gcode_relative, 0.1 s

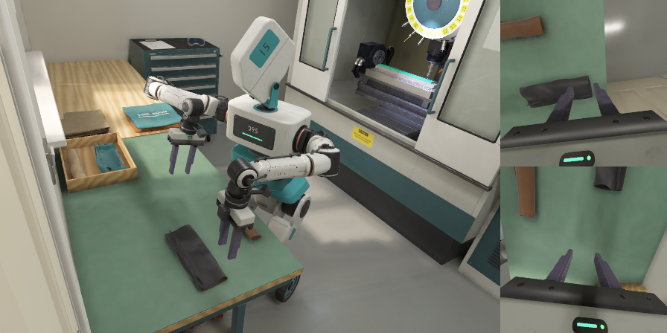R 414 -145 131, 20 -9 -98, 89 -39 22, 54. L 607 253 122, 7 -7 -100, 39 92 -4, 50. Base. Camera 1191 687 837, -72 -47 -51, -59 80 8

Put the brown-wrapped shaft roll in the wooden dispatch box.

T1 G91 G1 X-4.4 Y23.0 Z-1.0 A0.2 B0.4 C0.0 S54.2
